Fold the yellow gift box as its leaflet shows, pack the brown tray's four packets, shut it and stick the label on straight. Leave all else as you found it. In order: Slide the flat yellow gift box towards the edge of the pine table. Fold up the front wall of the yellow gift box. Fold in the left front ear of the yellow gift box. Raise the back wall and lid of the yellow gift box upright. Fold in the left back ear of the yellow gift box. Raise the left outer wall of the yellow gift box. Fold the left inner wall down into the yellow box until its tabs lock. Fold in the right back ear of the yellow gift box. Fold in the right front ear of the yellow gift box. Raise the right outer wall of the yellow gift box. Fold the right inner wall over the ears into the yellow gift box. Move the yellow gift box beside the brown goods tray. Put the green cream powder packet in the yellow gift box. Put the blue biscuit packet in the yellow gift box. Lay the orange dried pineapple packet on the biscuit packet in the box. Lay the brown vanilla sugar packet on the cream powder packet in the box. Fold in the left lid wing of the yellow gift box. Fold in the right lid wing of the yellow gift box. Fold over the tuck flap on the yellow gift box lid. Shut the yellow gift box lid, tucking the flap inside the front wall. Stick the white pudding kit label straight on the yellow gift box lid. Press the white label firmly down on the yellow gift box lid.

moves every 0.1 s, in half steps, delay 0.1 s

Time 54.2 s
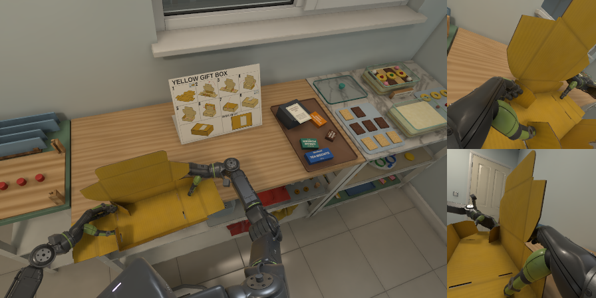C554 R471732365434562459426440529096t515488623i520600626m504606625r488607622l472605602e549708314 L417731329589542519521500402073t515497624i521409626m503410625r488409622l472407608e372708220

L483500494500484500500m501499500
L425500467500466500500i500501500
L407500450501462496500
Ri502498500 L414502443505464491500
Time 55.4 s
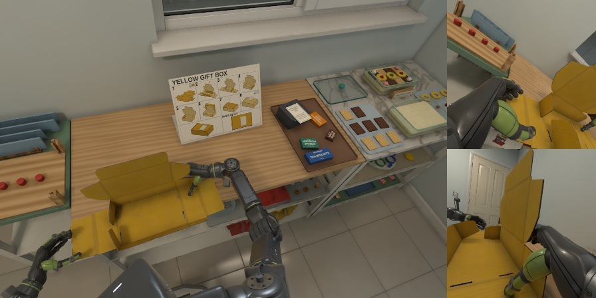C554 R471732365433562459426439529096t515488623i521598626m504606625r488607622l472605602e549708314 L387731306576525560562500422073t515497624i521409626m504410625r488409622l472407608e386708188

Rt488492495i500494502 L507502491502498500500t500509500i500491500m500491500r500491500l500493497
Rt489492495i501496501 L523506459505490495500t500515499i500485499m500484500r500484500l500489495
Rt489492495i501497500 L533510431509484491500l500492496
Ri501500500 L536510423511482491500l500495497e617510438
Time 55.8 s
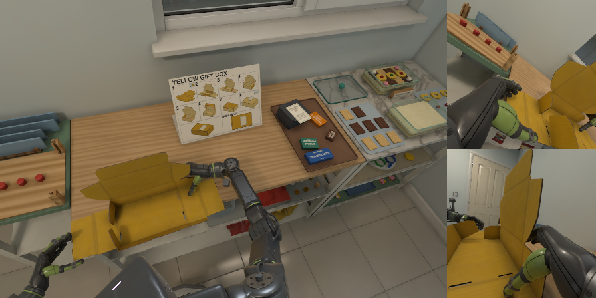C554 R471732365433562459426439528096t516487623i521596627m504606625r488607622l472605602e549708314 L389732300573522565566500425096t515509624i521397625m504397625r487396622l472399604e392710184

Rt490493496i501501500 L537510425511482491500
Ri501501500 L537510425511482489500
Rt491492496 L534520435511484489500
Ri501501499 L533542461511486491500
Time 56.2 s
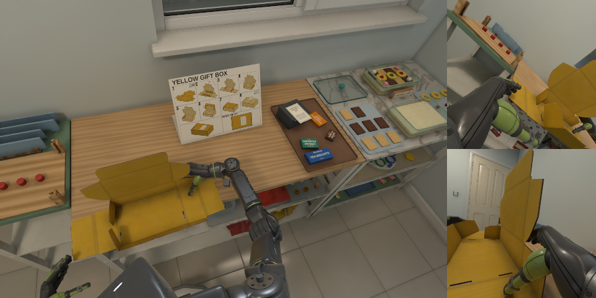C554 R471732365434563459426439528096t516488623i521598626m504606625r488607622l472605602e549708314 L397735283564511576576500435096t515512623i521394624m504394625r488393622l473398604e419711172

Rt492492495 L531560490511486491500
L526568511511486492500
L518560532507490495500
Rt492491496i501499501 L504530562503496496500e496532547
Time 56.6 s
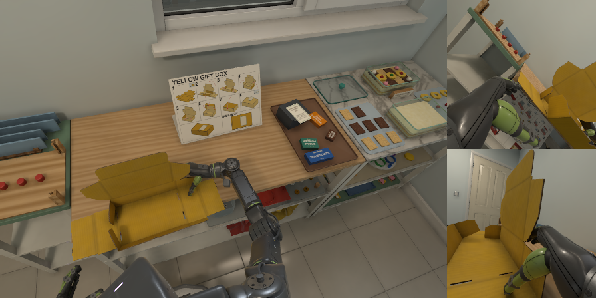C554 R471733365433563459426439528096t516490623i521600625m504606625r488607622l472605602e549708314 L403747282556501583583500444096t515512623i521394624m504394625r488393622l473399604e440715178

Rt493492496i501498501 L493496568500502500500
Rt494492496i501496501 L493464541503506506500
Ri500496501 L500444514505510507500
Rt494493496 L502438502505510509500
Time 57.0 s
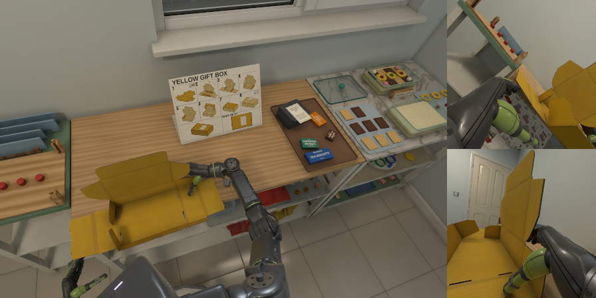C554 R471733365433562459426439528096t517489623i521599626m504606625r488607622l472605602e549708314 L403744292558499582581503442096t515512623i521394624m504394625r488393622l473399604e437720185

L504440503510512515500
Rt494494497i501496501 L509452507518518528500
L511462511527524539500
Rt493496497 L514464514532526544500e456518530
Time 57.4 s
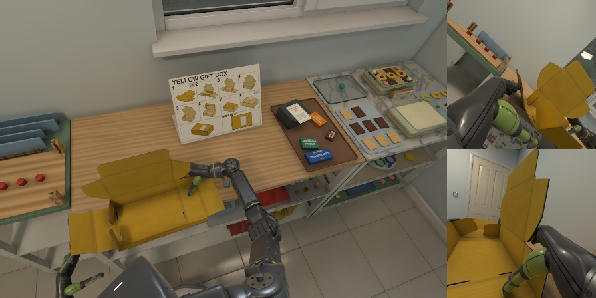C554 R471733365433562459426439528096t519489623i520600626m504606625r488607622l472605602e548708314 L404733293567502574572522434096t515512623i520394624m504394625r488393622l473399604e433720183

Ri502495501 L516466516534526542500i502500500e437514526
Rt492496497 L520468518532530530500e440516536
L525470519533534518500e452518551
Ri501496501 L527470521534536514500i501499500e456518562
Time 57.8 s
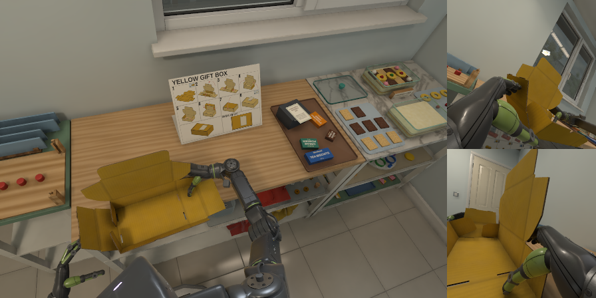C554 R471733365433562459426439528096t519490622i521597626m504606625r488607622l472605602e549709313 L409726296581504559547555431096t515512623i521395624m504394625r488393622l473399604e422724191

Rt492495498i501497501 L535472524526526515500e474514550
L551478524513500519500e515506508
Ri501497501 L569486519501476524500e540494465
Rt491496498 L579492516496460529500i500501500e548480437
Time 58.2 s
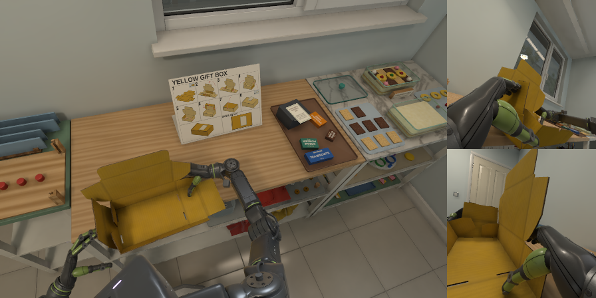C554 R471733365433562459426439528096t520489622i521597627m504606625r488607622l472605602e549708313 L418721301585507551532570437096t515512623i522393624m504393625r488393622l473399604e418726199

Rt490496498i500498500 L568498513496460529500i499501500e543476442
L535500507498476516500e526486468
Ri500499500 L508500503
Li500502501
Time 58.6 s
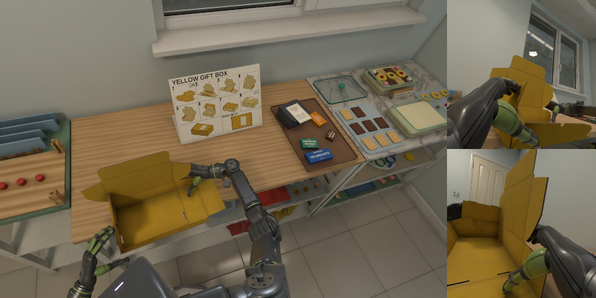C554 R471733365433562459426439528096t519490622i521596626m504606625r488607622l472605602e548708313 L429721303570521568534574442096t515512623i521393624m504393625r488393622l473398604e426723189

hold
Ri501498501
Rt490495498
Ri500499500 L501500504
Ri500499500 Li501501500
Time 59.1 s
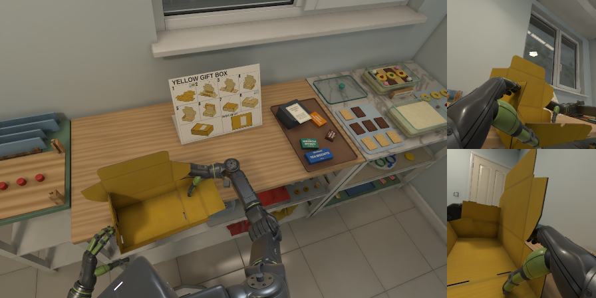C554 R471733365433562459426439528096t519490623i521597627m504606625r488607622l472605602e549708313 L429721303570521568534574442096t515512623i521394624m504393625r488393622l473398604e426723189

Rt490496497
Ri501501500 L498502502
hold
L500500502i500501500
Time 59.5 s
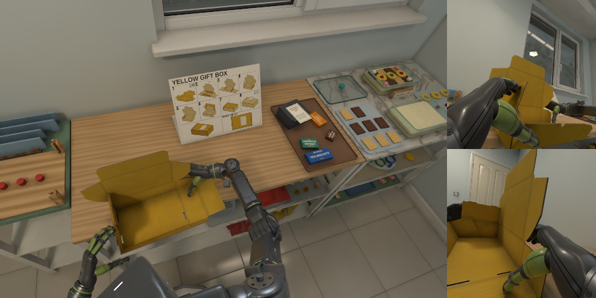C554 R471733365433562459426439528096t519490622i521598626m504606625r488607622l472605602e549708313 L429722304570521568534574442096t515512623i521395624m504393625r488393622l473398604e426723189

Li500502500
Rt489495498 Li500504501
Li500505502
Ri501500500 Li500506502
Li500507502
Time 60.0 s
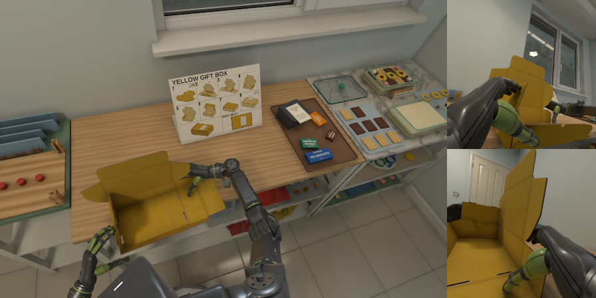C554 R471733365433562459426439528096t519490623i521599626m504606625r488607622l472605602e549708313 L429722304570521568534574442096t515512623i521397625m504393625r488393622l473398604e426723189

Li500507502
hold
Li500505501
Rt489496497i500500499
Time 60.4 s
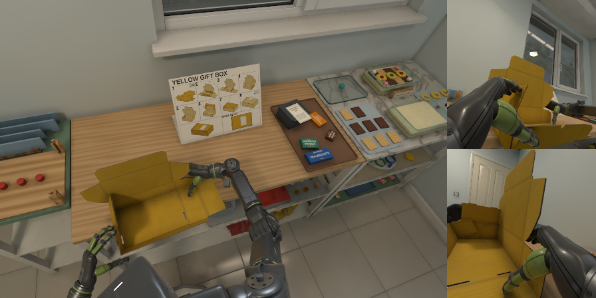C554 R471733365434562459426439528096t519489623i521599626m504606625r488607622l472605602e549708314 L429722304570521568534574442096t515512623i521402626m504393625r488393622l473398603e426723189

hold
Ri499500500
Ri500497501
Ri500496502
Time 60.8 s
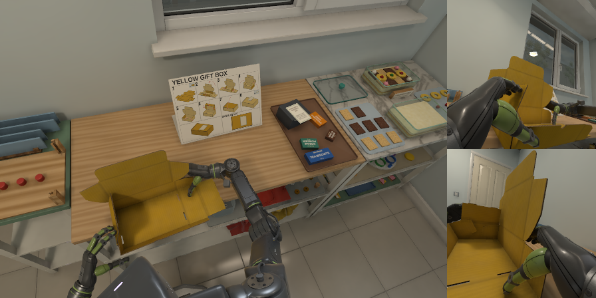C554 R471733365433562459426439528096t518490623i520600625m504606625r488607622l472605602e549708313 L429722304570521568534574442096t515512623i521403626m504393625r488393622l473398603e426723189

hold
Ri501497500
Ri501497500
Ri501499500 L503498506500498502500t500489501i500505500m500513500r500512500l500509504
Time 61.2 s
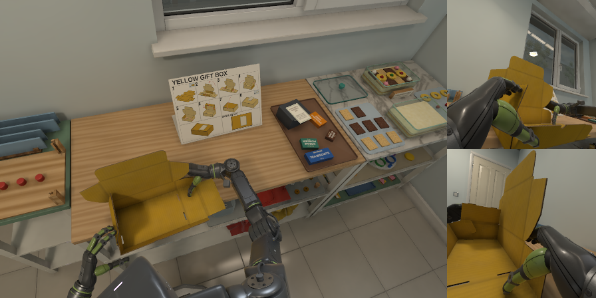C554 R471733365433562459426439528096t519490622i520597626m504606625r488607622l472605602e549708313 L429722304570521568534574442096t515512623i521403626m504393625r488393622l473398603e426723189

Ri501499501 L504496512501496506500i500502499e492502501
L502496516505500509500t500488500i500502499m500512500r500511500l500505502e477502507
Rt490495497i501499500 L496500513510506515500t500499500i500503499r500504500l499500500e470506518
L490502513514508516500t500496501i500501500m500501500r500505500l499499500e473510526
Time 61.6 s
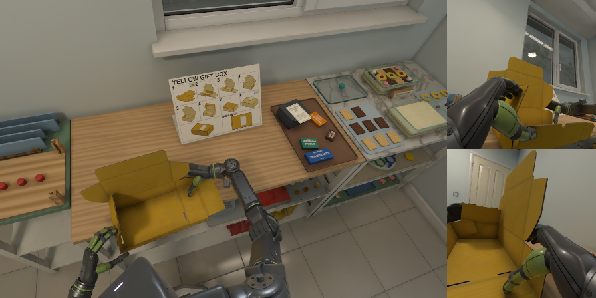C554 R471733365433562459426439528096t519490622i520599626m504606625r488607622l472605602e549708313 L429721306569522569531578445079t516500624i521406625m504407625r488406622l474410609e424723190

Ri501499500 L490502515512508517500t500488501i500505501m500501500
L492500515513508519500t500479500i500508501m500503500
L496500515513508521500t499479500i500510501m500504500e488510532
Ri502500500 L500500514509506521500t499483498i500511500m500507500r500503500l500502501e489508524
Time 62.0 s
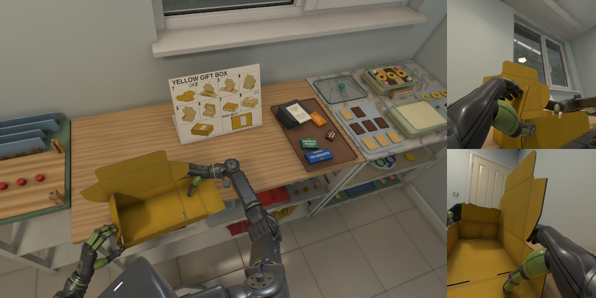C554 R471733365433562459426439528096t519490622i520598626m504606625r488607622l472605602e549708313 L427721308570524567516586452063t517488625i521410626m504410625r488410622l473409608e419725195

L506498515499500520500t499491499i500510500m500507500r500509500l500508501e483500508
Ri502499500 L506496513494498515500t498503500i500502500m500499500r500498500l500498499e484496498
Ri502498501 L503498508497498508500t497508500i500498500
Ri501497501 Lt497509500i500496500m500495500
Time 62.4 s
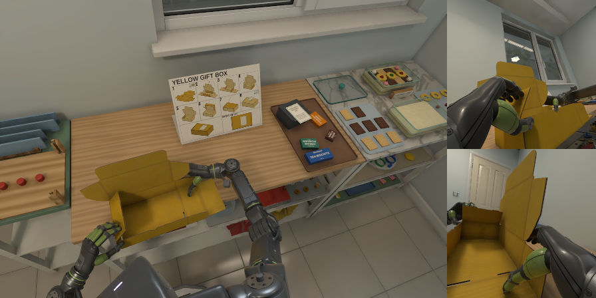C554 R471733365433562459426439528096t519490622i521599626m504606625r488607622l472605602e549708313 L427721310567533567506587452052t518483625i520416626m504414625r488413622l473411609e416726198

Rt489495498 L503500504t497508500i500496500
Ri501498501 Lt498506500
Ri501498500 Lt499504500i501498500m500499500
Ri501498500 Lt499503500
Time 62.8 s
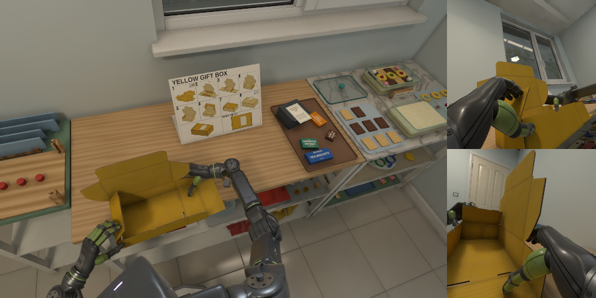C554 R471733365433562459426439528096t519489623i521599626m504606625r488607622l472605602e549708313 L427721311566533567505588452066t516492625i520412626m504411625r488409622l473407608e416726198

Rt489496497i501499500
Ri501499500 Lt499502500m500499500
Li500499500
hold
Ri501497501
